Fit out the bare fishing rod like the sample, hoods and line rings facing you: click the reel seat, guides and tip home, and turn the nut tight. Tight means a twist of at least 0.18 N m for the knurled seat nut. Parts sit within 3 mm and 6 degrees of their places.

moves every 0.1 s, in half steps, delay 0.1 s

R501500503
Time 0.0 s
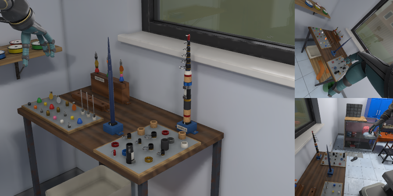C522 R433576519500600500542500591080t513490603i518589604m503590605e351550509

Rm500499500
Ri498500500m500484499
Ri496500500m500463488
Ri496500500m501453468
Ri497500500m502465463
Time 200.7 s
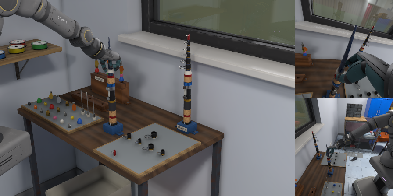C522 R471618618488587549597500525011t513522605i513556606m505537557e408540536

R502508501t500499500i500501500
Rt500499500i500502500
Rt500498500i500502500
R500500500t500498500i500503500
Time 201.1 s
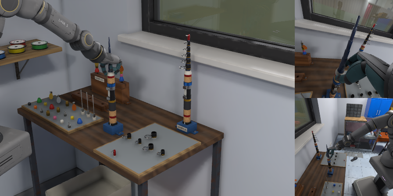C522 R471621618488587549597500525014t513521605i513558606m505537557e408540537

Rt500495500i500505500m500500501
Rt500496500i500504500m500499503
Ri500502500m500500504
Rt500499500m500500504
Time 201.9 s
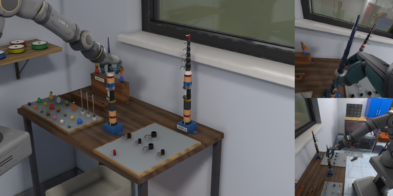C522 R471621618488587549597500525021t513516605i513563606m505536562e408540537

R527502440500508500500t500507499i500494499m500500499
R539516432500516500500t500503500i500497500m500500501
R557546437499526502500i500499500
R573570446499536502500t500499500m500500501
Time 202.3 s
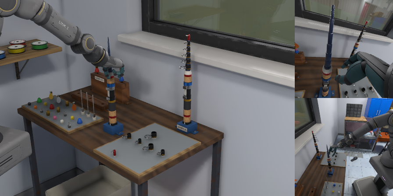C522 R476623608491587549598500519015t513520605i513559605m505536562e409539533

R583590458497544501500
R585596466496550500500
R585602472496558500500
R581604479496564500500
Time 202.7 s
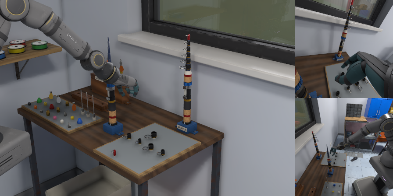C522 R490638600502587549600502492016t513519605i513560606m505536563e411546544

R571604490496572498500
R557598501497574496500
R534584508497558496500e464642585
R517566511499538497500
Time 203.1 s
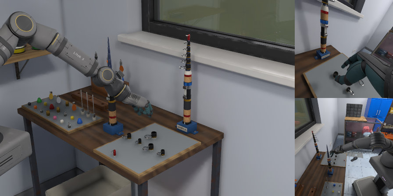C522 R503657598521588542588501452016t513519605i513560606m505536563e408568567

R506542505
R502522501501508498500
R500506500
hold
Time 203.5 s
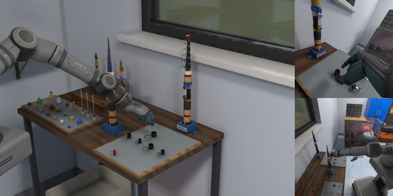C522 R504664598527588539582500442016t513519605i513560606m505536563e406581573

hold
R516510499
R532522498497500501500
R535536497
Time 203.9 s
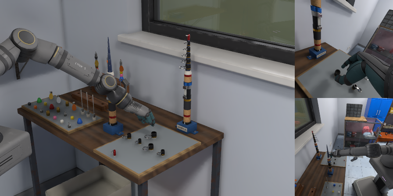C522 R505664598527588539582500442016t513519605i513560606m505536563e406582573

R528542498
R514542498
R505538498
R501530498
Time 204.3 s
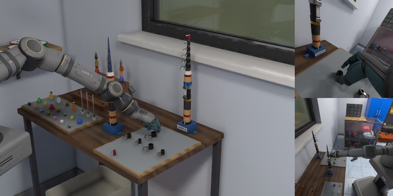C522 R510672598527589538581500442016t513519605i513560606m505536563e411589572

R500522500
hold
hold
hold
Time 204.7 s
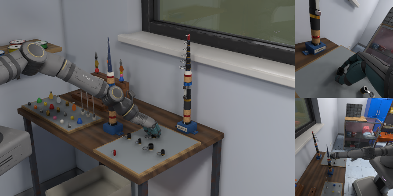C522 R510675598527589538581500442016t513519605i513560606m505536563e412593572

Rt500503500i500496500
Rt500505500i500494500
Rt500505500i500494500
Rt500505500i500494500
Rt500504500i501493500
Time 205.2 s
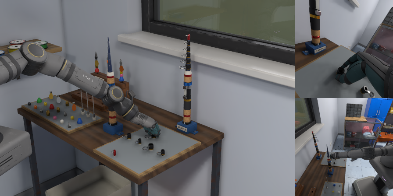C522 R510675598527589538582500442010t513523605i513555606m505536563e412593572

Rt500502499i500495499m500500499
Rt500505498i501494497m500500498
Rm500500497
R500500500i501495498
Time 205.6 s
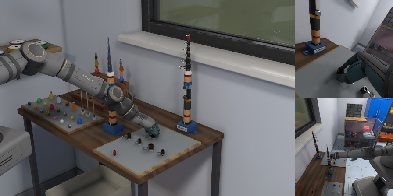C522 R510675598527589538582500442008t513523605i513553606m505536562e412593572

Rm500500497
hold
hold
R500486500m500500498
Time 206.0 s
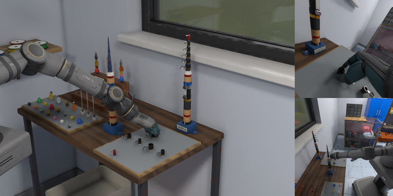C522 R510675598527589538582500442008t513524604i513553605m505536558e412593572

R500470500
R497444496
R495422493
R488398488
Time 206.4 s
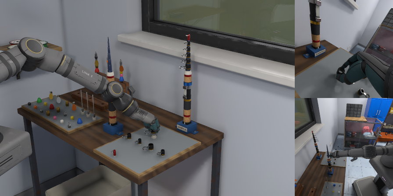C522 R509669598527588538582500442008t513524604i513553605m505537557e411589572

R482380487
R474372490500498500500
R470370494
R467370500
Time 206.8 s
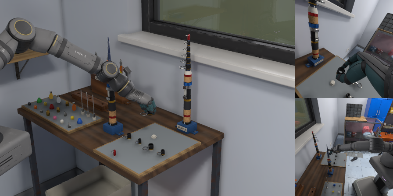C522 R506649596527588538582500443008t513524604i513553605m505537557e406573570

R463370507
R461372512500498500500
R459374516
R456376521
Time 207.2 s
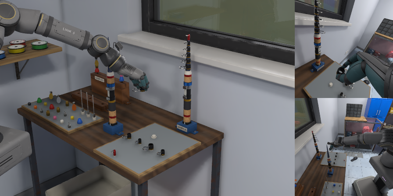C522 R499626597527588539582500443008t513524604i513553605m505537557e397559565

R455376525
R450378529
R446382534
R441386538499502502500
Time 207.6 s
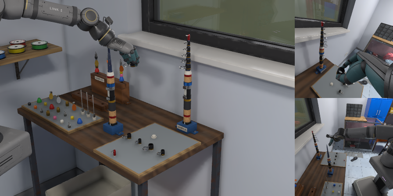C522 R492607601527588539583500444008t513524604i513553605m505537557e389551560

R435390542
R429398546500504500500
R425410548
R427436545500504500500
